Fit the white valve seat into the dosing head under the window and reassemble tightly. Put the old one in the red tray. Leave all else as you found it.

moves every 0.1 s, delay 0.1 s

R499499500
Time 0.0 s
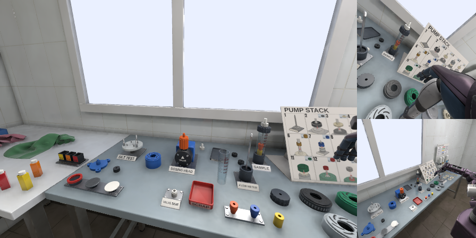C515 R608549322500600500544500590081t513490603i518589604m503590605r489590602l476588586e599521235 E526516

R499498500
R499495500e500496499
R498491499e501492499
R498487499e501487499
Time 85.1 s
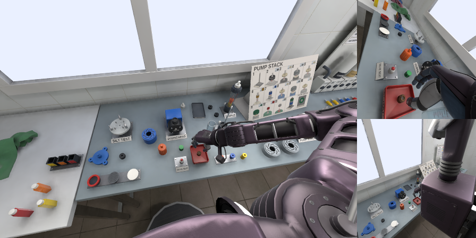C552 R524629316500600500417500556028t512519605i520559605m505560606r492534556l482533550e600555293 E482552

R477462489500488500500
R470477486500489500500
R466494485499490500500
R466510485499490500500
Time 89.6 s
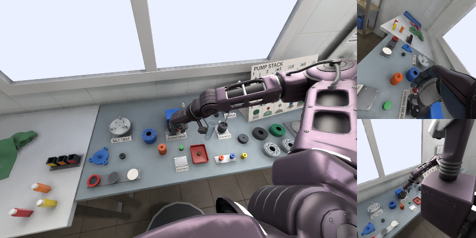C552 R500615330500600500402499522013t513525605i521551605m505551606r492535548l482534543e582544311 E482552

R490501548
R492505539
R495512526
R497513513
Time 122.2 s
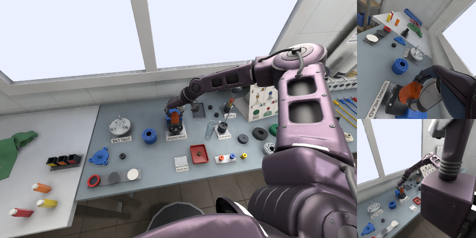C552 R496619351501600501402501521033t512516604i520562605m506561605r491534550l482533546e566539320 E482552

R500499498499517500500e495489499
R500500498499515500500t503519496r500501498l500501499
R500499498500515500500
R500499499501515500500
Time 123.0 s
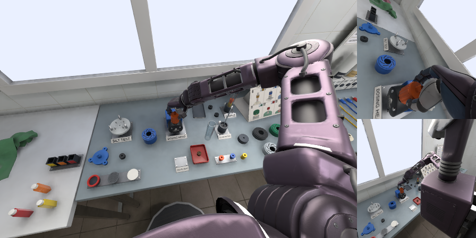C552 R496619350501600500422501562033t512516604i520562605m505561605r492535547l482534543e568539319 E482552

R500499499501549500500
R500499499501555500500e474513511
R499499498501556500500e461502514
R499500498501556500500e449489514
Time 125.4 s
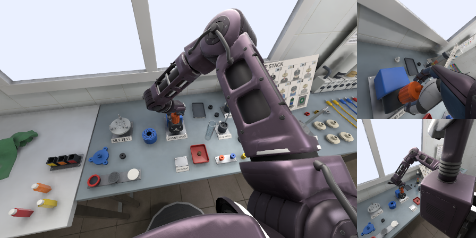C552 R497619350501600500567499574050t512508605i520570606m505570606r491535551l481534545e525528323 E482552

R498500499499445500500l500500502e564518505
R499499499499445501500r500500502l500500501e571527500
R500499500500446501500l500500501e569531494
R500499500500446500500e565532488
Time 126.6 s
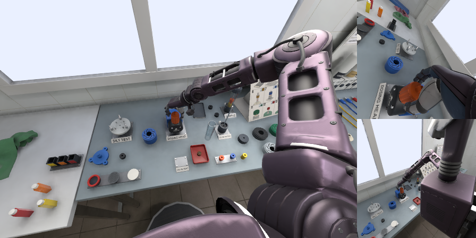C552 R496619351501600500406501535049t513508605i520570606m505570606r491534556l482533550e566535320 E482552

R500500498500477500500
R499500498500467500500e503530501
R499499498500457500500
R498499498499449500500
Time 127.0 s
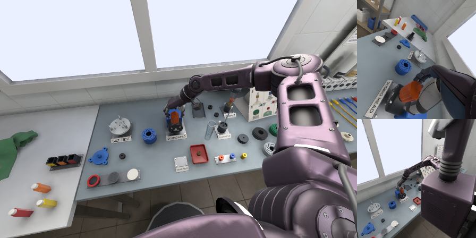C552 R496619351501600501400501497049t513508605i520570606m505570606r491534556l482533550e569546319 E482552

R498500499499446500500e465519512
R499500499500445500500
R499500498500447500500e451503512
R500499498500464499500
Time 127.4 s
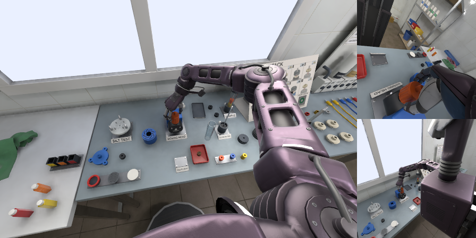C552 R496619350500600500429500430049t513508605i520570606m505570606r491534556l482533550e556555324 E482552

hold
hold
hold
hold
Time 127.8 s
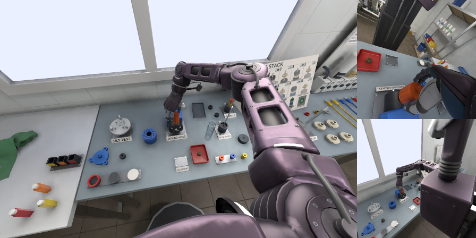C552 R496619350501600500446500416049t513508605i520570606m505570606r491534556l482533550e548554326 E482552

R498500499500500500500t500505500i500496500m500494500
R498499498
Ri500496500m500494500
Rt500504500i500495500m500494500
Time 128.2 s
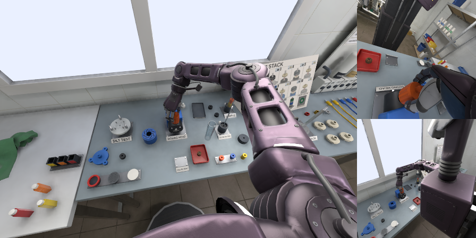C552 R496619350501600500446500416041t513512605i520567606m505565606r491534556l482533550e548554325 E482552

R500500499501501500500t500504500i500495500m500494500
R499500499500503500500t500499500i500494500m500494500
R499499499500511500500i500494500m500499499
R500500499500521500500t500505499i500497499m500496498
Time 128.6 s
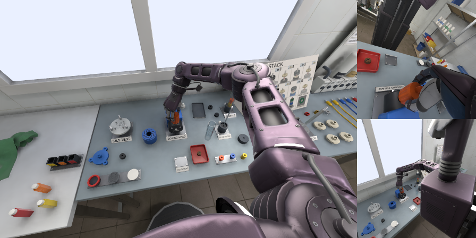C552 R496619350501600500441500419037t512512605i520561606m505561606r491534556l482533550e550554325 E482552

R500500500501536500500t501514498i499496499m500494498r500500498l500500498e533491493
R500500500501548500500t502521496i499493498m500491497
R500499499501554501500i499491498m499490497r500500497l501500498
R500499499500553501500l501501498
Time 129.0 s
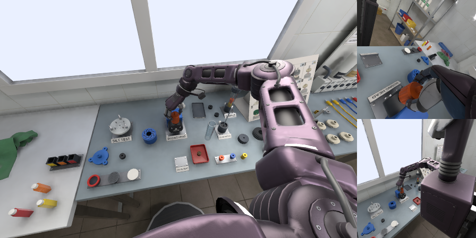C552 R496619350501600501406501467033t512515604i521561605m506561605r491534554l482533548e564550322 E482552

R500499499500543501500t503518496i498491498m499489497r500500498e517473492
R499499499500533501500r500500498l500500498
R499499499500527500500r500500498l500500498
R499499499500525500500
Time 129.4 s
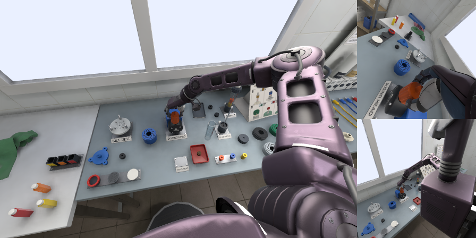C552 R496619351500600500401500514033t512515604i520561605m505560606r491534551l482534546e567542320 E482552

R500499498500522500500m500490497r500500498l500500498e481467501
R500499498500518500500e492482499
R500499498500515500500r500501498l500501498
R500499498500514500500
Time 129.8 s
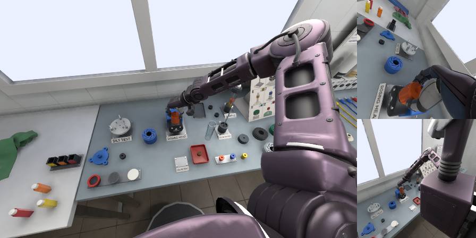C552 R496619350501600500409500541033t512515604i520561605m505561606r491534549l482534544e562531320 E482552

R500499498500514500500
R500499498500515500500
R500499499500515500500r500501499
R500499499500514500500
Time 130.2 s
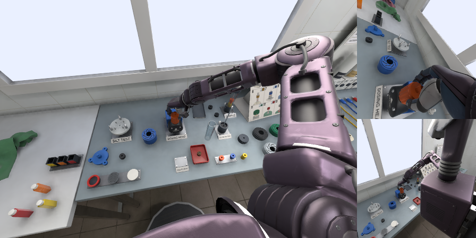C552 R496619350500600500420500559033t512515604i520561605m505561606r492535548l482535543e568538319 E482552

R500500498500523500500
R500500498500538500500
R500499499501551500500
R500499498501556500500e471511512
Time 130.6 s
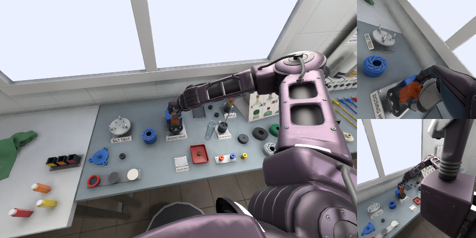C552 R496619350500600500456500590033t512515604i520561605m505561606r492535547l482535543e567546320 E482552

R499499498500556500500e461501514
R499500498500555500500e448486514
R499500498500555499500e439475511
R500499498500556499500e433468505
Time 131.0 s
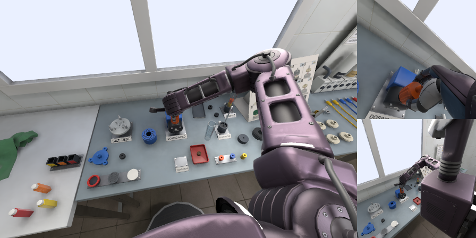C552 R496620350499600500531500595033t512515604i520561605m505561606r492535547l482535543e548543325 E482552

R500499498500556499500e436470498
R500499498500557499500e442479494
R500499498500557499500e450487492
R500499498500556500500e456495492
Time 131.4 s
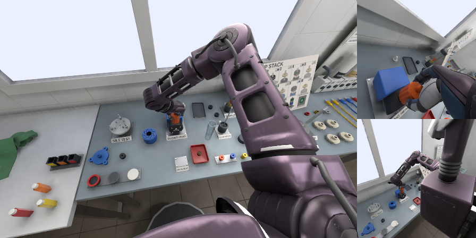C552 R497619351500600501589500546033t512515604i520561605m505561606r492535547l482535543e525533324 E482552

R499499498500545500500e466499493
R498498498500523500500
hold
R499499498499501500500
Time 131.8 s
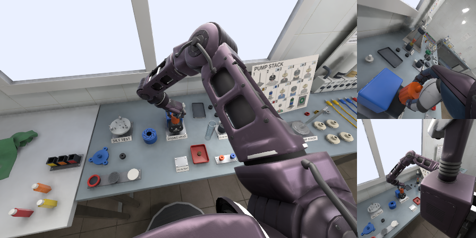C552 R497619350500600501600500507033t512515604i520561605m505560606r492535547l482535543e517532322 E482552

hold
hold
hold
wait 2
R499498498
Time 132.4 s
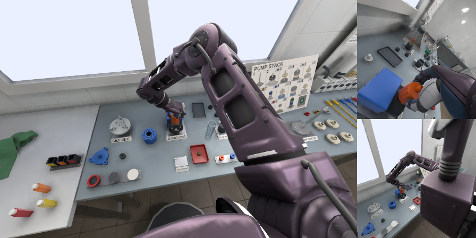C552 R497619350500600500600500507033t513515604i520561605m505560606r492535547l482535543e517533322 E482552

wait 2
R499498498500499500500t501514498i499493499m500493498
R499498498500496500500t500505499i500498499m500497499
R499498498500489500500t500499500i500501500m500501500
R499499498501479500500t500497500i500503500m500503500
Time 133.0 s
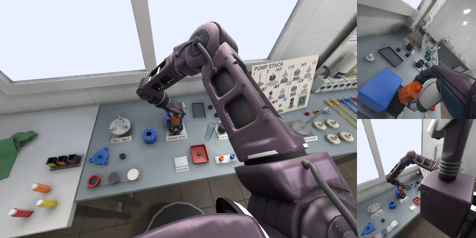C552 R497619350500600500599500514036t514514604i520563605m505561606r492535547l482535543e517532322 E482552

R499499499501464500500t499495500i500504500m500505500
R500499499500452499500t499493500i500507500m500510499r500500501l500500502e523489502
R500499499500447499500t500496500i500505500m500507499r500499505l500499503e532493504
R500500499500446500500t500499500m500503500r500500504l501498505e539497505
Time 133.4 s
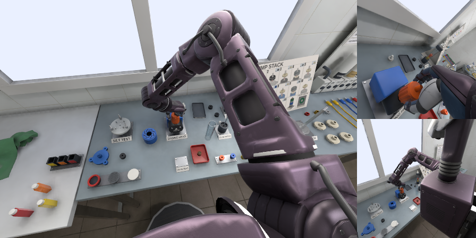C552 R497619350501600500580499560048t513509604i520569606m505569605r492535548l482535544e522528322 E482552

R499500499499445500500r500499502e552507506
R498499499500445500500r500498503l500500502e565520505
R499500499500445501500l500500501e572529500
R500500499500446501500l500500501e572532493
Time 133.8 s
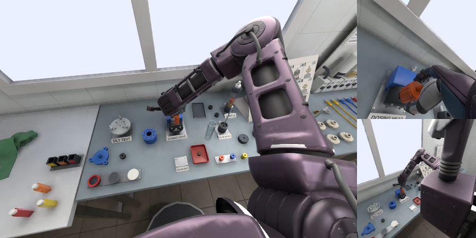C552 R496619350501600500515500599049t513509604i520570605m505570606r492533553l482533548e542531324 E482552

R500499500500445500500r500500501l500500501e564531488
R500499500501446500500r500501501l500500501e552524485
R500500500500448500500e532511488
R499501499499450501500r500501501
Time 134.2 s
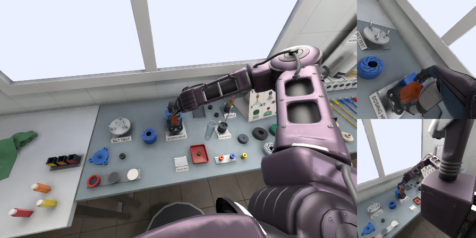C552 R496619350501600500441501581049t513509604i520570605m505570606r492533555l482533549e566542320 E482552

R498499500500460501500
R498498502501472501500e483473503
R500499502501479500500e490487502
R500499501501481500500
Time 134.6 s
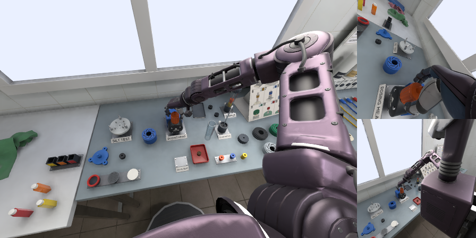C552 R496619350501600500408501539049t513509604i520570605m505570606r492534555l482533549e565534320 E482552

R500500499500481500500
R500500498499479500500
R500500498500469500500
R499499498500458500500
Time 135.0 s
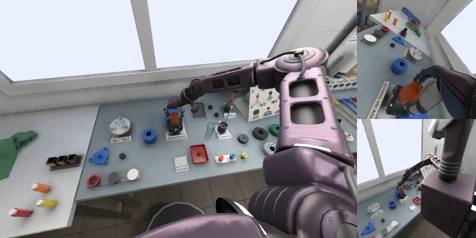C552 R496619350501600500401501514049t513509604i520570605m505570606r492534555l482533549e569542319 E482552

R499499499500451500500e481526508
R498500499500446500500
R498500498500444500500e456512514
R499500497500444500500e450503513
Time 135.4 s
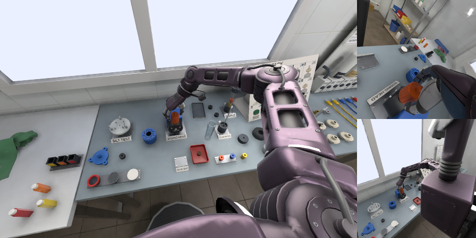C552 R496619350500600500415500448049t513509604i520570605m505570606r492534555l482533549e562553322 E482552

R499499498500460500500
R500499499501481499500
R501500499501495499500
hold
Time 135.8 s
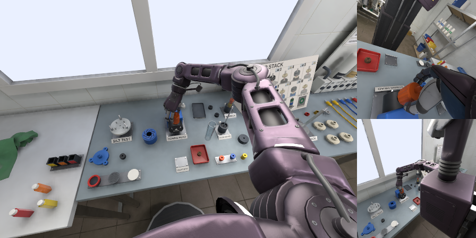C552 R496619350500600500447500415049t513509604i520570605m505570606r492534555l482533549e549555325 E482552

hold
hold
hold
hold
